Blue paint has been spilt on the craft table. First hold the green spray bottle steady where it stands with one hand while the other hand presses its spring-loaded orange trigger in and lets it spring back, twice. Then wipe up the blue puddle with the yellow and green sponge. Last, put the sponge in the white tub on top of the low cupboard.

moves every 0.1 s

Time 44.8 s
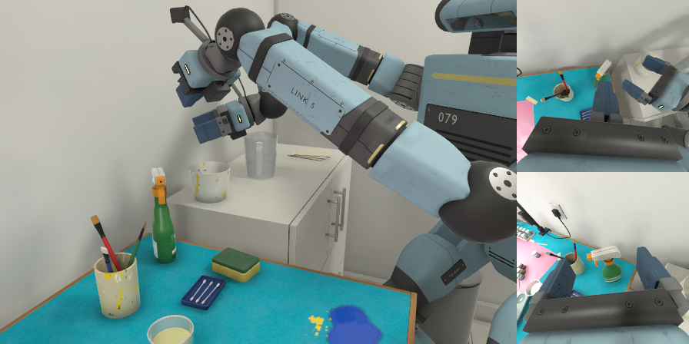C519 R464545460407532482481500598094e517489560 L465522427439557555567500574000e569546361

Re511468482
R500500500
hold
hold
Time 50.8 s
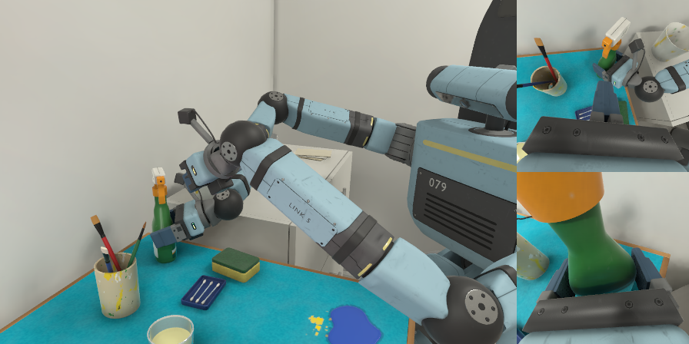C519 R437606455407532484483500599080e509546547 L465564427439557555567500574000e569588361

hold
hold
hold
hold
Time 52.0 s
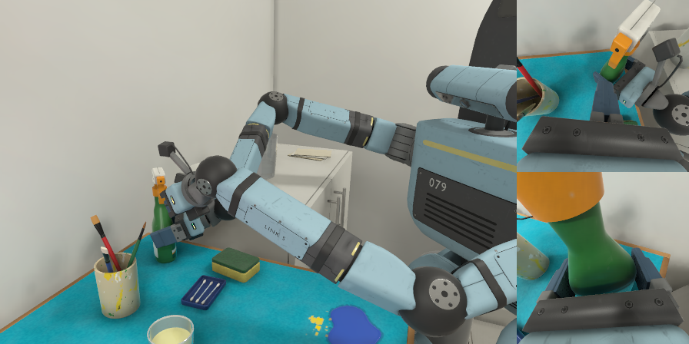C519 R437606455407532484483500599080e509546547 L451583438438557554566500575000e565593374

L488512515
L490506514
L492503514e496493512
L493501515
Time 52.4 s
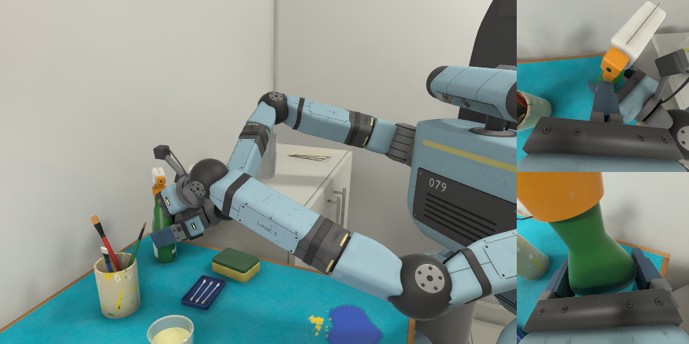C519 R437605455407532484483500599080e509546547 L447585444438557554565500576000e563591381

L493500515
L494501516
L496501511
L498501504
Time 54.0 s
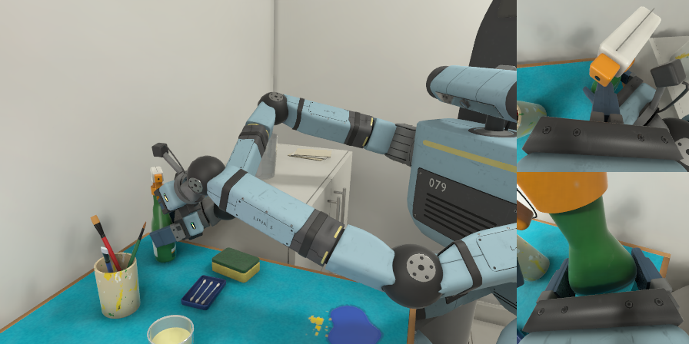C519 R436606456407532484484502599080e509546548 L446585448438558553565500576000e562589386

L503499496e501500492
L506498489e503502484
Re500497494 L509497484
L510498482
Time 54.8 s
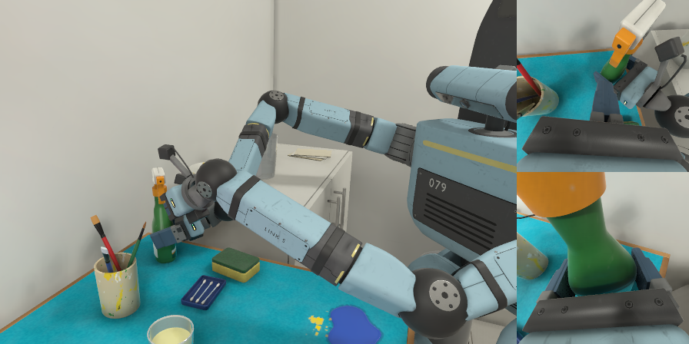C519 R437606455407532485483499599080e510545546 L452583437438557553565500576000e565593374

hold
hold
hold
hold
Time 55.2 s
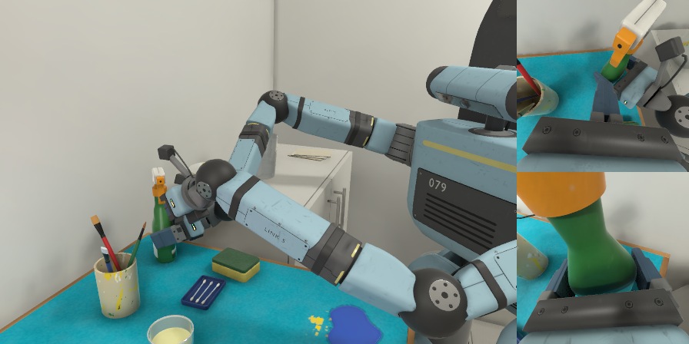C519 R437606455407532485483499599080e510545546 L452583437438557554565500576000e566593374

hold
L499501500
hold
L499501500
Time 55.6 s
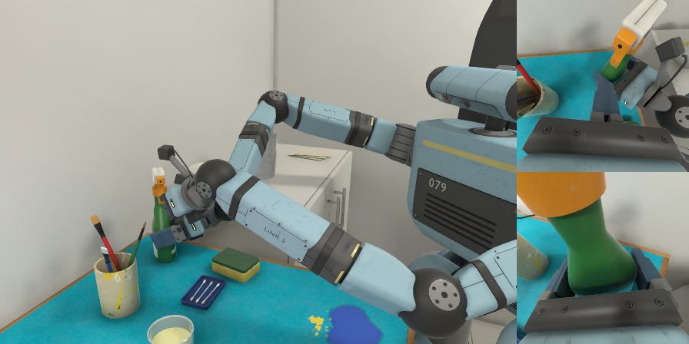C519 R437606455407532485483499599080e510545546 L452584437438557554565500576000e565593374

hold
L500499500
L505491495
L510482488
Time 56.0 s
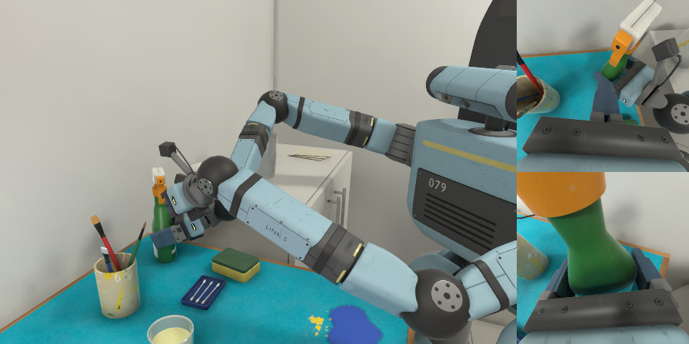C519 R437606455407532484483499599080e510545546 L453581435438557553565500576000e566593373

L515474478500502500500
R500504500 L518471469500503500500
R500502500 L518474460500504500500e511493469
R500499500499500499514 L516480455500506500500e512493469
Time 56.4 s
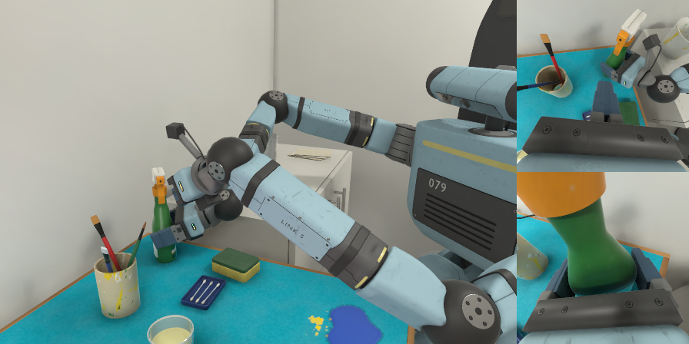C519 R437606455407532484483499599080e510545546 L461569420440557556569501572000e569590362

L515484451500507500500
L515486451501507500500
L518488452501506500500
L522491453500506500500
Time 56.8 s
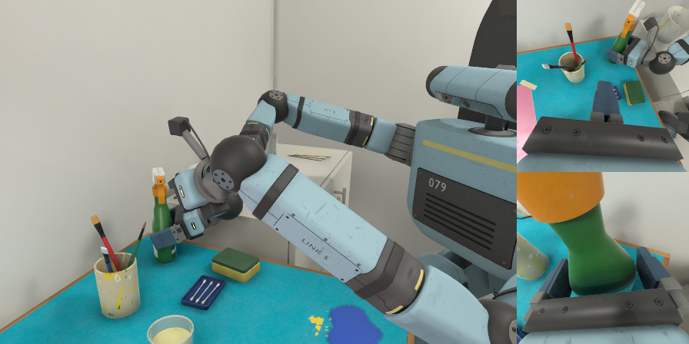C519 R437606455407533484483500599094e510545547 L469563399446556563576500565000e575589350

L527492455500505500500
L532492458501504500500e523504468
L536493461501503500500e526507468
L538495463500502500500e527510471
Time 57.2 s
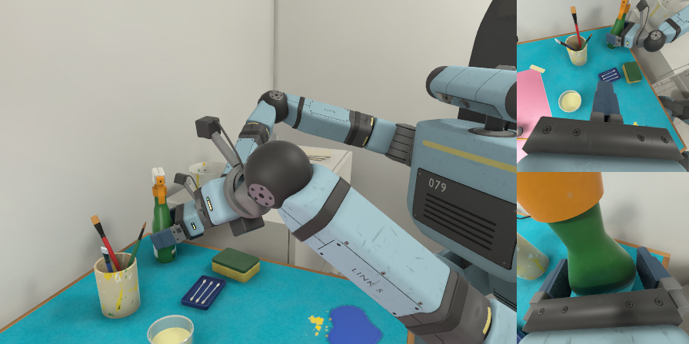C519 R437606455407533484483500599094e510545547 L484559380449555566579500561000e585592336

L540497465500502500500e529511472
L542497467e531510472
L543497468501501500500e533510473
L543497470
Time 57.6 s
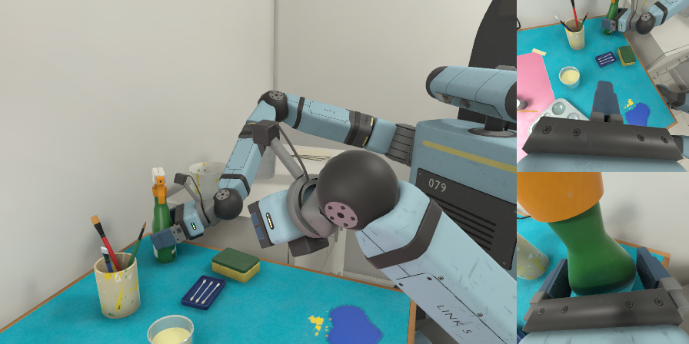C519 R437606455407533484483500599094e510545547 L502558366450555567580501560000e599597324

L544498471
L546499471501500500500
L546499472
L546500473
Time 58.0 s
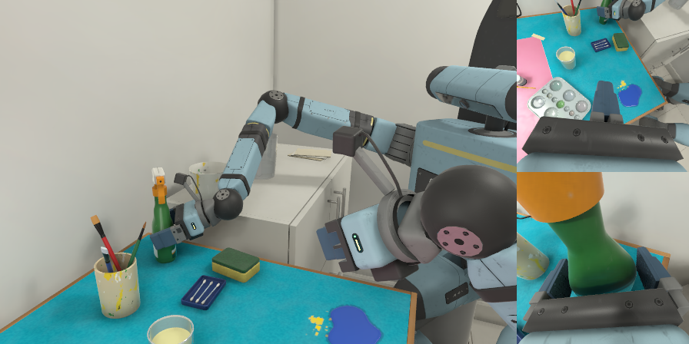C519 R437606455407533484483500599094e510545547 L523557353449554567580501560000e616601314

R500500500 L546499474500500500500
L544499475
L535500481501500500500
L524500487
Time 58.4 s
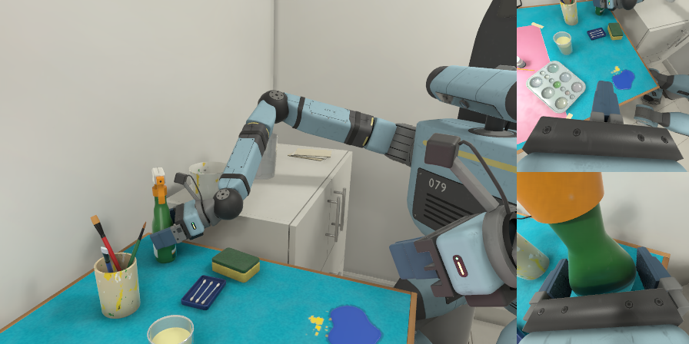C519 R437606455407533484483500599094e510545547 L540556343448553567580501561000e633603307

L512501493
hold
L500500501
hold
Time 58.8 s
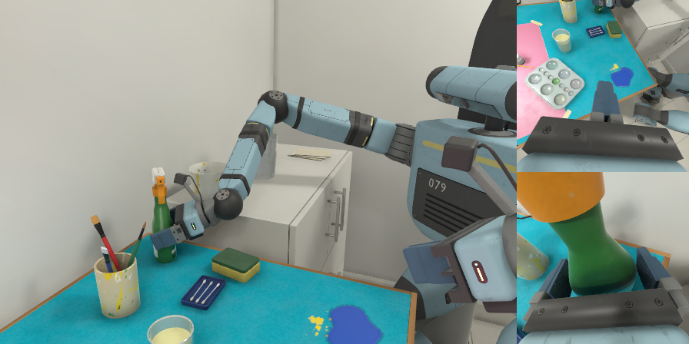C519 R437606455407533484483500599094e510545547 L542557342449553567580500560000e636603306

L500500500
hold
hold
L500500499
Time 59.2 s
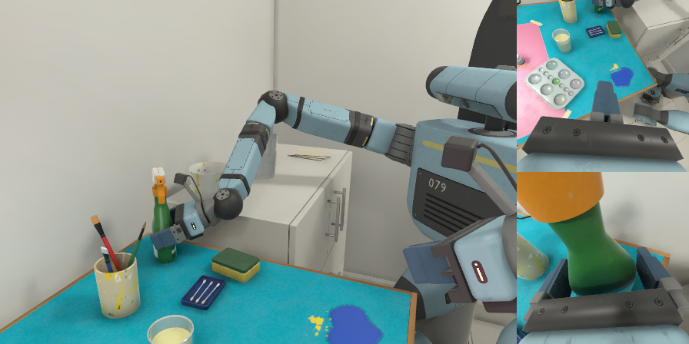C519 R437606455407533484483500599094e510545547 L542557342449553567580500560000e636603306

hold
hold
hold
R509495501
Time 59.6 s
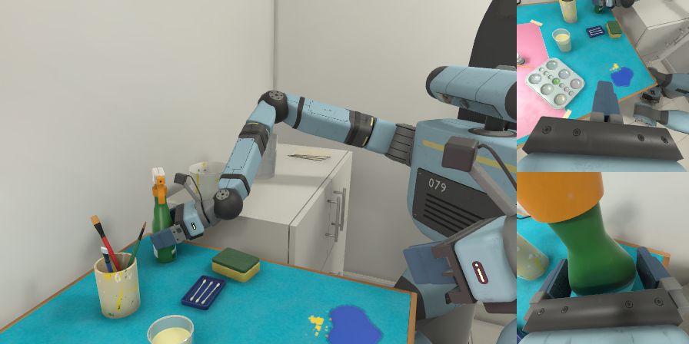C519 R437605456407533484483500599094e510545547 L542557342449553567580500560000e636603306

R520490503
R531484505e506486513
R537480505500501500485e507483512
R540479500501505498500e506482502
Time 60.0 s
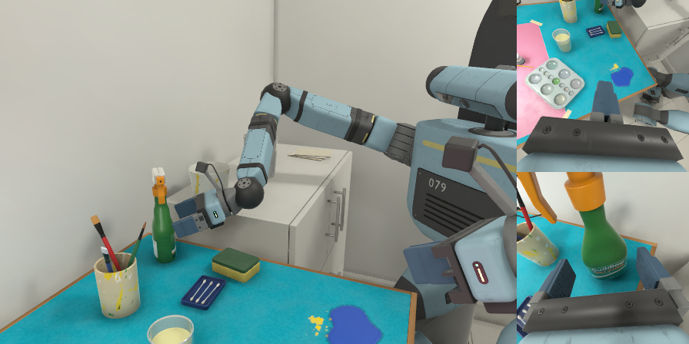C519 R452598457407533486485500599091e512539552 L542557342449553567580500560000e636603306

R540481493501510496500e504482488
R535484487500513495500e502484475 L500500500
R530487484500515494500e501487468
R528491482500516494500e500492465
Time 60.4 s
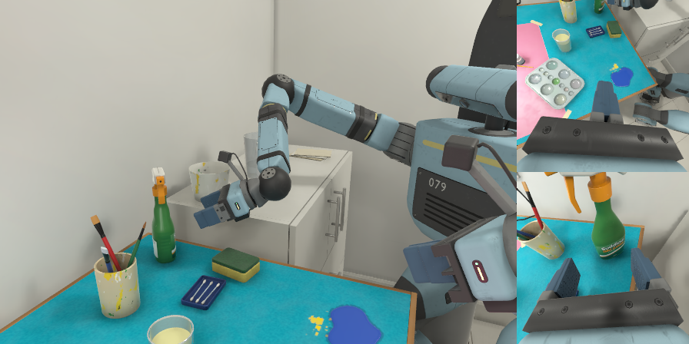C519 R467591452409541504505500600079e513532543 L542556342449553567580500560000e636603306

R528494482500516494500e500496464
R528498482499516494500e500500465
R528502482499516494500e501501464
R528505482499515494500e501504465
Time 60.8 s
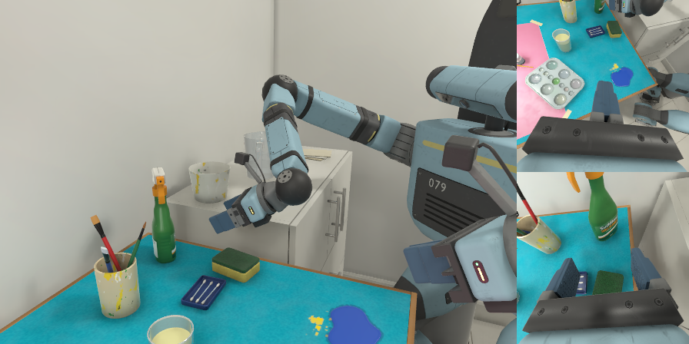C519 R479591444416549525529500596079e513532527 L542556342449553567580500560000e636603306

R529506482498515495500e501507466
R529509483498515495500e506499464
R526510484498514495500e512490462
R521507487498511496500e513487469
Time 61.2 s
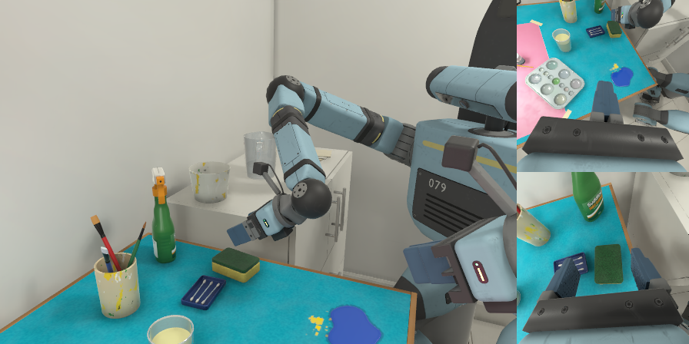C519 R492595437428556541549500587079e516531512 L542557342449553567580500560000e636603306

R515505491499508497500e511489478
R507503496e506493488
hold
R499500500499501500500
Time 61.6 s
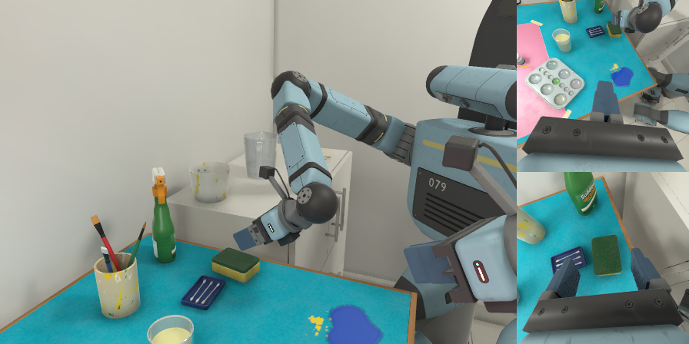C519 R494596435431557544553499585079e519528505 L542556342449553567580500560000e636603306

hold
R500500500500500500500
R500502501
R496511504
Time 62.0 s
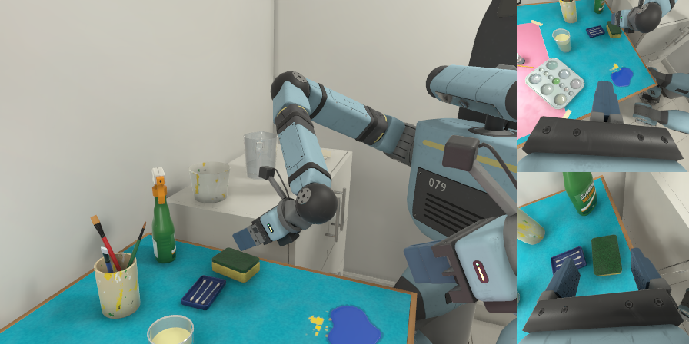C519 R494596435431557544554500584079e519528506 L542556342449553567580500560000e636603306

R491521507
R487528509500501500500
R486530510
R488528509
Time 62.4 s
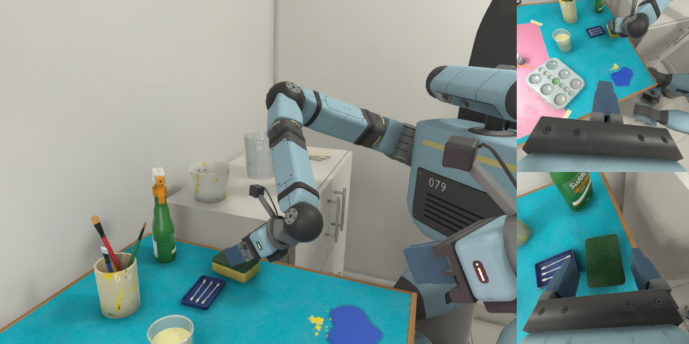C519 R488609439431557545555500584079e516535507 L542556342449553567580500560000e636603306

R490522507
R492518506
R493516505
R495509503
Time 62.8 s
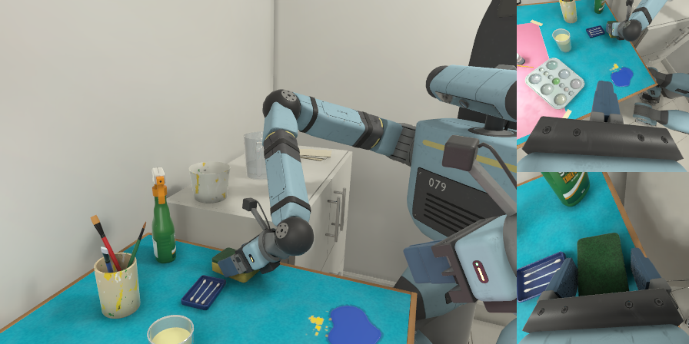C519 R485617442431557545555500584079e514540508 L542556342449553567580500560000e636603306

R498502501
hold
R500500500500500500473
hold
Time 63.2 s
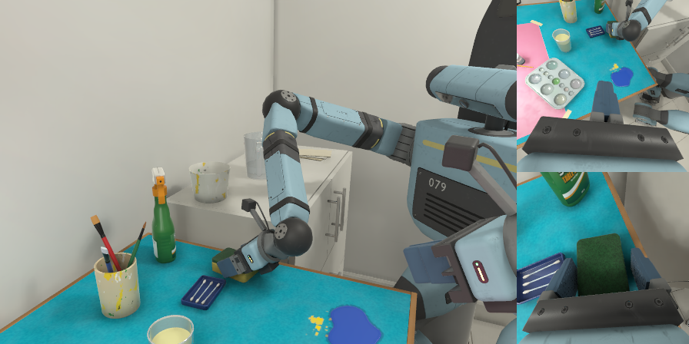C519 R485617442431557545555500584079e514540508 L542556342449553567580500560000e636603306

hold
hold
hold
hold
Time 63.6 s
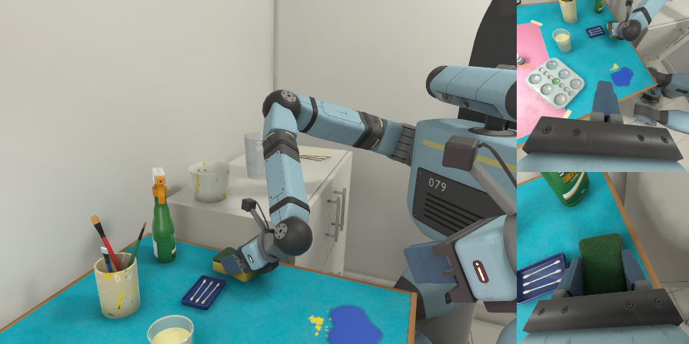C519 R485617442431557545555500584054e514540508 L542556342449553567580500560000e636603306

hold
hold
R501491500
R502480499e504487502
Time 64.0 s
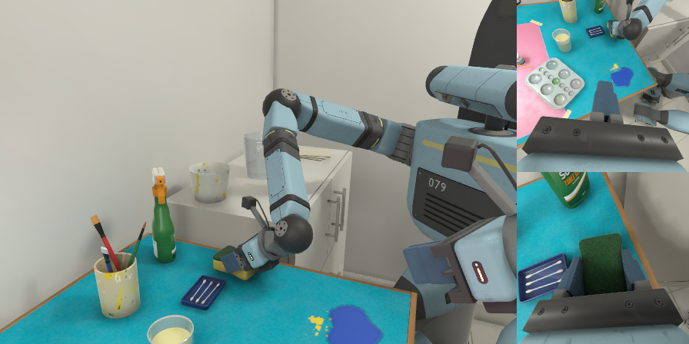C519 R485614442431557545555500584054e514539508 L542557342449553567580500560000e636603306

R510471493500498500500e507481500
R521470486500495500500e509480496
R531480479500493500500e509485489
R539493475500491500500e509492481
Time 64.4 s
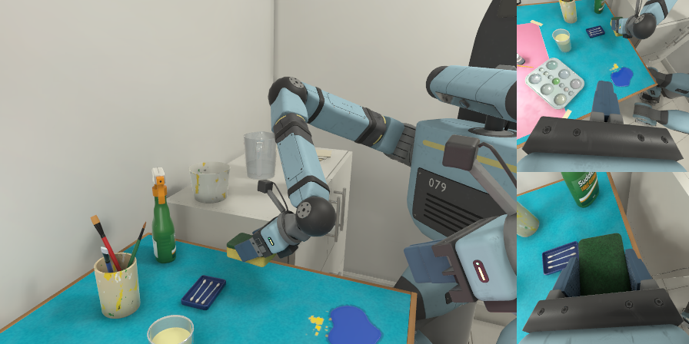C519 R496604435428557539547500588064e517531506 L542556342449553567580500560000e636603306

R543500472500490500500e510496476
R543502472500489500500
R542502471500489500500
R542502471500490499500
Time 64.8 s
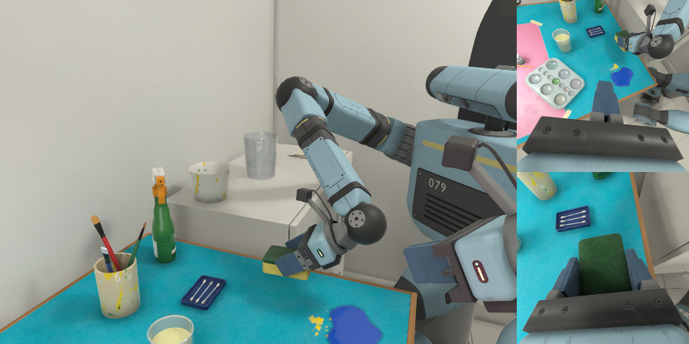C519 R515604422422557526532500595065e522530495 L542556342449553567580500560000e636603306

R543502472500490499500
R544502472500489500500
R543503472500490500500
R539506474500491500500e517502471
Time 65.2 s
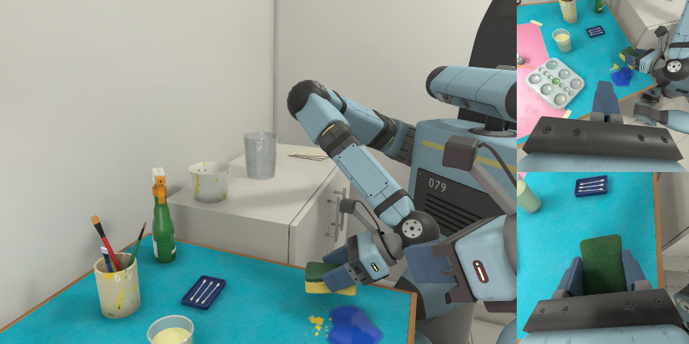C519 R535606409419557514517500599054e529532482 L542556342449553567580500560000e636603306

R530514480500492500500
R520520487500495500500
R509521494
R502517498500499500500
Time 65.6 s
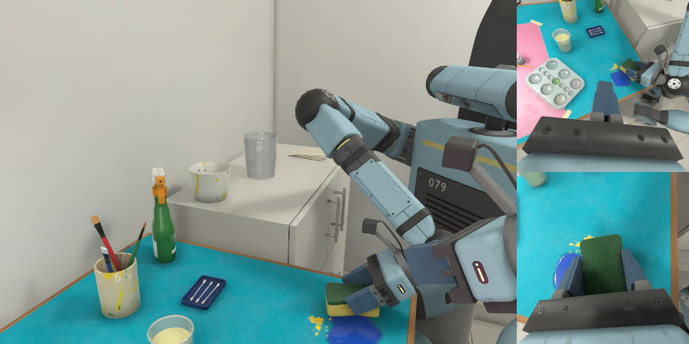C519 R542614405419557509511499599054e533536473 L542557342449553567580500560000e636603306

R501512500
R500507500
R500506500
R500505500
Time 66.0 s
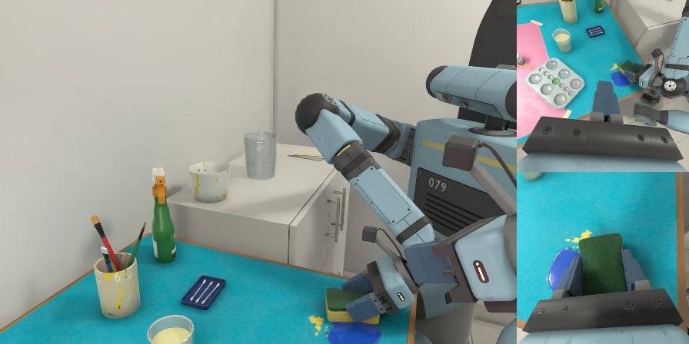C519 R542617405418557509510500599055e533538472 L542556342449553567580500560000e636603306

R499504500
hold
hold
hold
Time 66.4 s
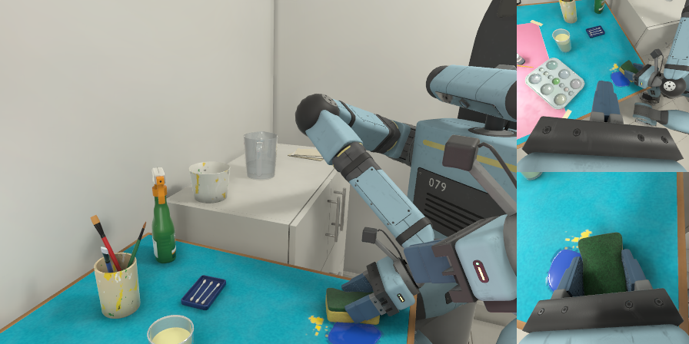C519 R542617404418557509510500599055e533538472 L542556342449553567580500560000e636603306

hold
hold
hold
R499501497
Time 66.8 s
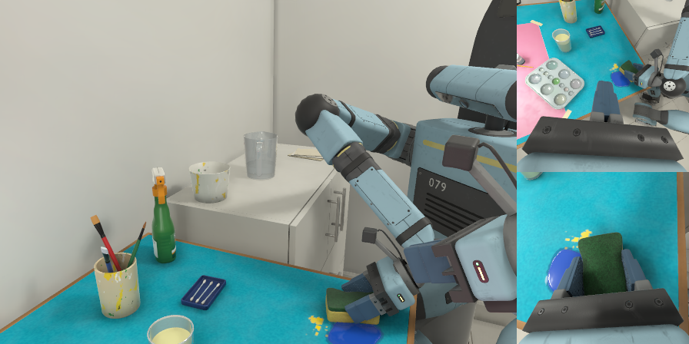C519 R542617404418557509510500599055e533538472 L542556342449553567580500560000e636603306

R499501494
R499502492
R498502492
R498501492
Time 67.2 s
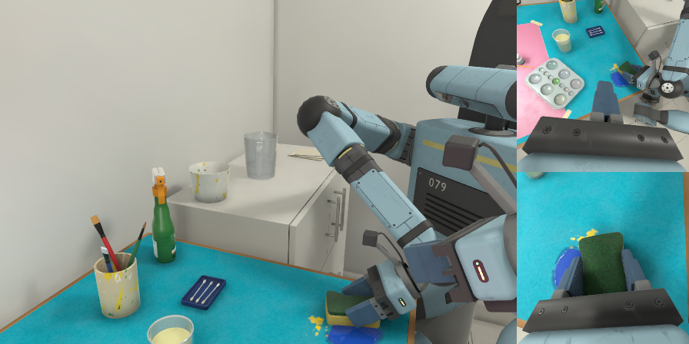C519 R542617401418557509510499599054e534539470 L542556342449553567580500560000e636603306

R499501492
R499502492
R499501492
R498501492
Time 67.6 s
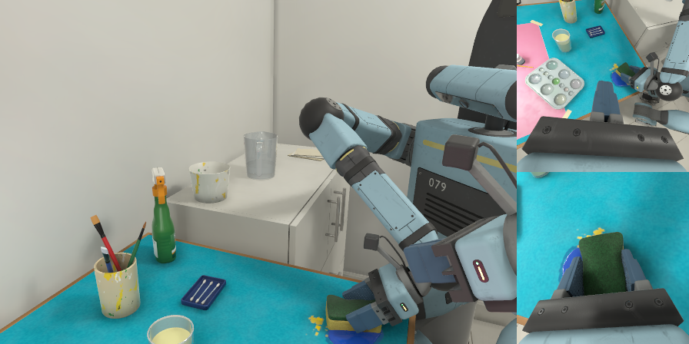C519 R541617398418557509510499599054e535540468 L542556342449553567580500560000e636603306

R499500492
R499494492
R498489490
R497489482
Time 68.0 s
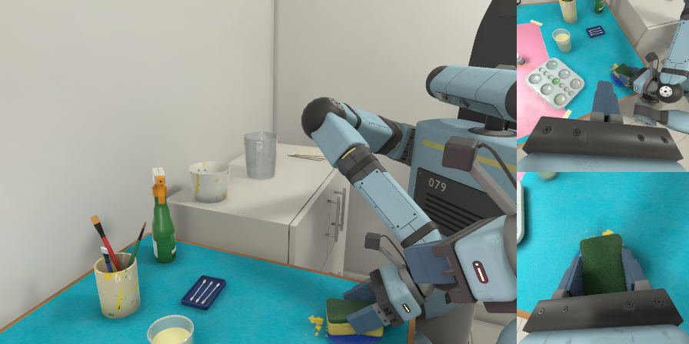C519 R540614394419557509510499599054e536540467 L542556342449553567580500560000e636603306

R497493474
R498500479
R499504488
R499506495
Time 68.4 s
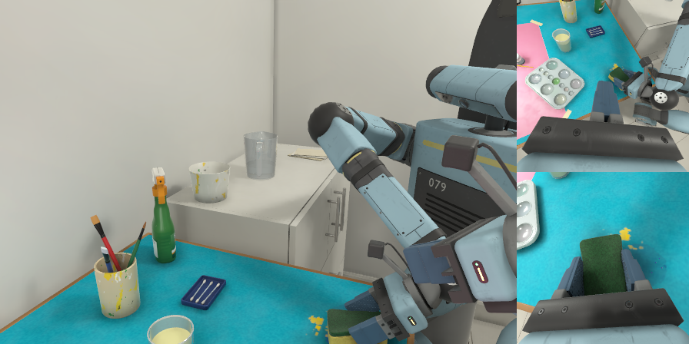C519 R540614386419557509510499599054e539542463 L542556342449553567580500560000e636603306

R500508498
R500508500
R500507501
hold
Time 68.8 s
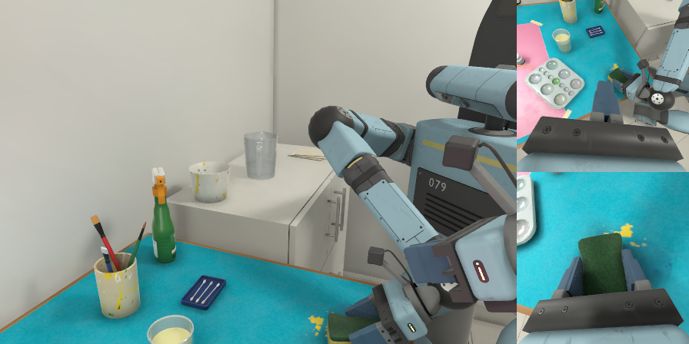C519 R540617386418557509510500599055e540544462 L542556342449553567580500560000e636603306

R499503500
R495502499
R491502500
R490502505
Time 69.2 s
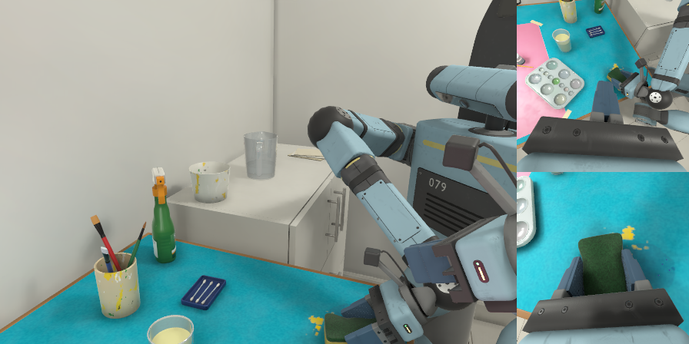C519 R538617386418557509510500599054e539544462 L542556342449553567580500560000e636603306

R492502510
R494501512
R496501513
R498502513
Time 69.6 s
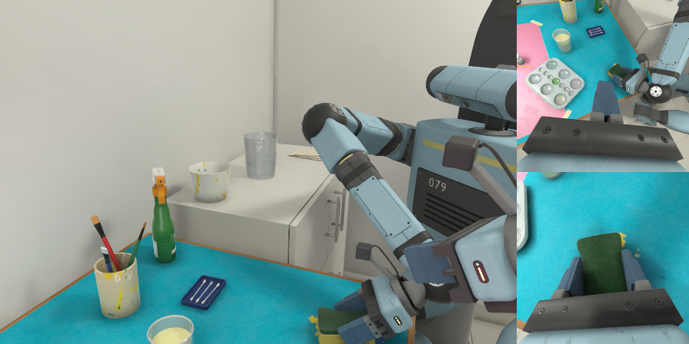C519 R536617391418557508510500600054e536543466 L542556342449553567580500560000e636603306

R499501514
R499501514e496493508
R500501514
R501501513
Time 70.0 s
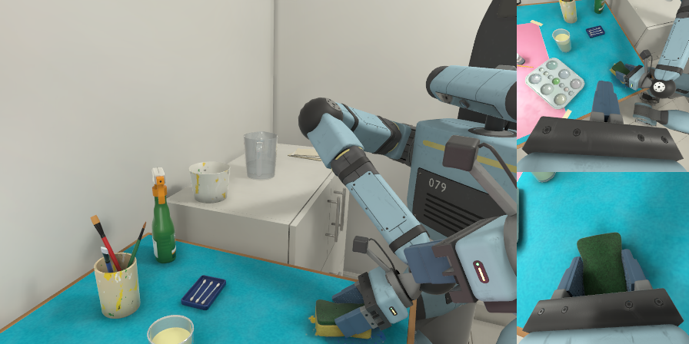C519 R536617396418557508510500600054e534540469 L542556342449553567580500560000e636603306

R501502513
R502501514
R503501514
R504501513
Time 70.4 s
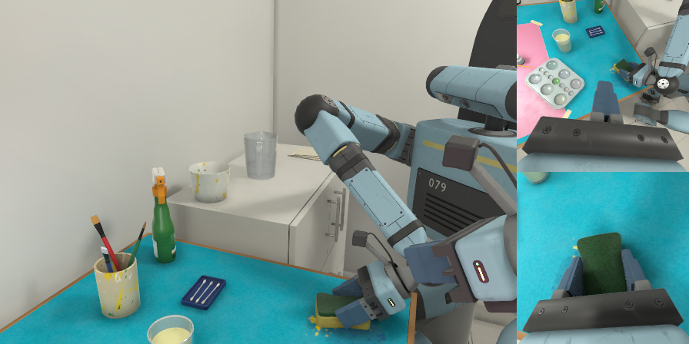C519 R537617402418557508510500600054e533539472 L542556342449553567580500560000e636603306

R505501512
R506502511
R508502511
R509501509
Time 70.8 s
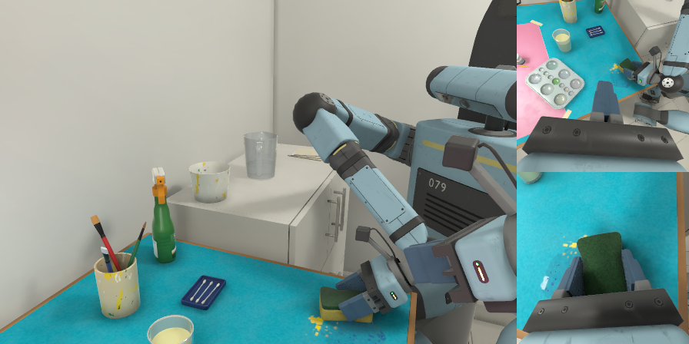C519 R540617406418557508510500600054e532538474 L542556342449553567580500560000e636603306

R509501507
R506501505
hold
R501501501500500499500
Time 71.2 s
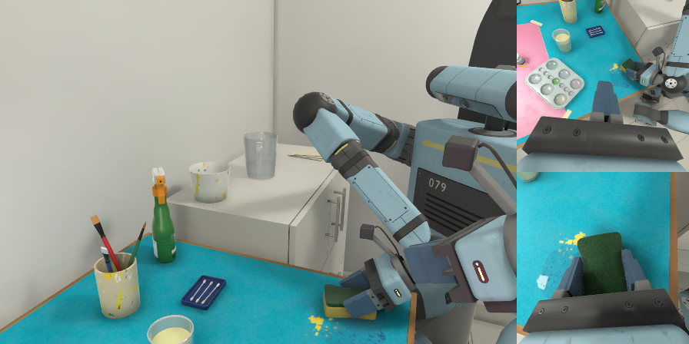C519 R542617408418557508510500599054e532538474 L542556342449553567580500560000e636603306

hold
hold
hold
hold
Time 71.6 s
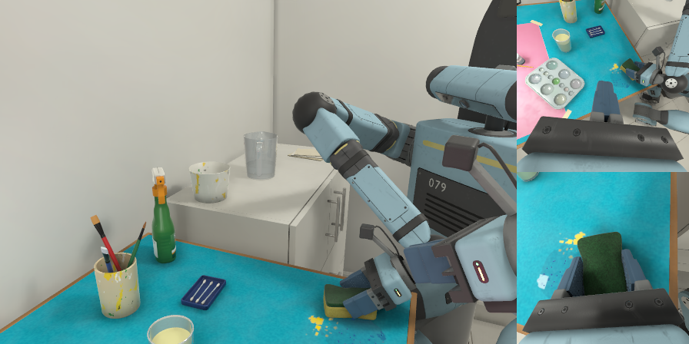C519 R542617408419557508510500600054e531538474 L542556342449553567580500560000e636603306

hold
hold
hold
hold
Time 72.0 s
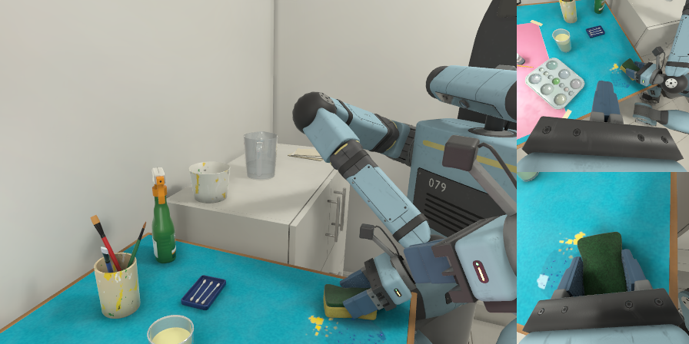C519 R542617408419557508510500600054e531538474 L542556342449553567580500560000e636603306

R506502495
R511502490
R512502485
R509502482
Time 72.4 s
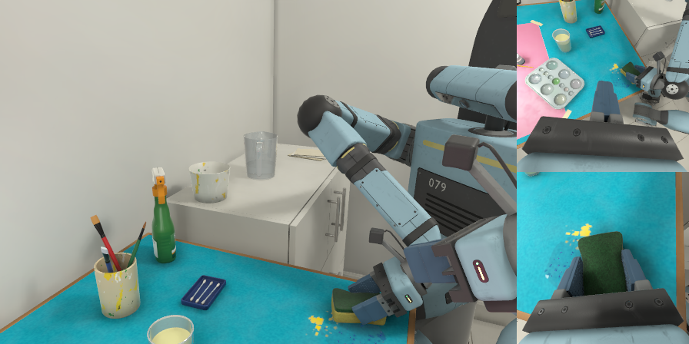C519 R546617403419557509510500599055e534539470 L542556342449553567580500560000e636603306

R505502481
R502502480
R500502479
R499501479
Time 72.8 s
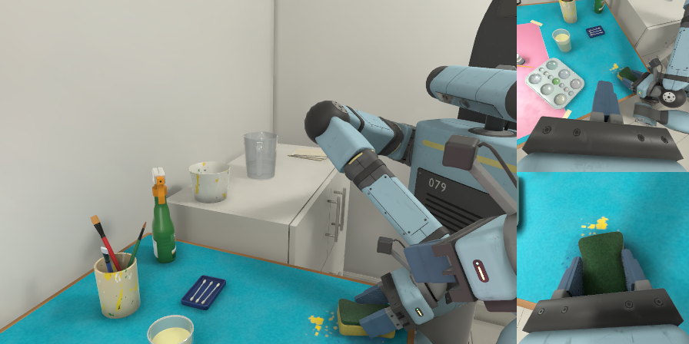C519 R546617394419557509510499599055e538541465 L542556342449553567580500560000e636603306

R497502480
R494502481
R492502481
R490502482
